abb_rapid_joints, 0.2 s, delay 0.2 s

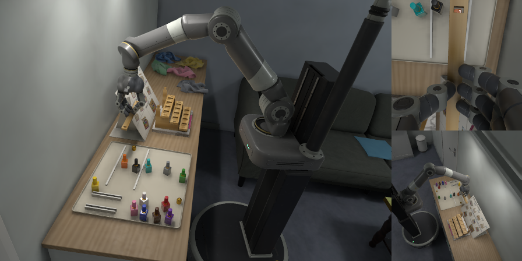R joints 5 38 -18 85 -6 69 -35, 654 -178 1016, 0 0 -100, 99 -16 0, 1, tips 0 -14 176, 30 11 178, 0 11 178, -30 10 178. Torso joints 798. Base. Camera 558 920 1687, -16 -81 -57, -99 10 13
MoveAbsJ [4.6,38.4,-17.9,84.9,-5.7,68.9,-35.4], vmax, fine, tool0;
g_MoveTo 1.0;
Set_thumb [0.0,-13.7,176.1];
Set_index [30.3,10.8,178.0];
Set_middle [0.0,10.6,178.2];
Set_ring [-30.3,10.4,178.2];
Set_torso [797.8];
Set_base [0.0,0.0,0.0];

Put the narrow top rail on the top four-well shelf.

MoveAbsJ [13.9,35.3,-18.7,88.8,-6.3,68.7,-45.7], vmax, fine, tool0;
g_MoveTo 0.0;
Set_thumb [0.0,-5.7,172.9];
Set_index [30.3,8.1,176.8];
Set_middle [0.0,6.7,176.7];
Set_ring [-30.3,6.4,176.7];
Set_base [0.2,0.0,0.0];
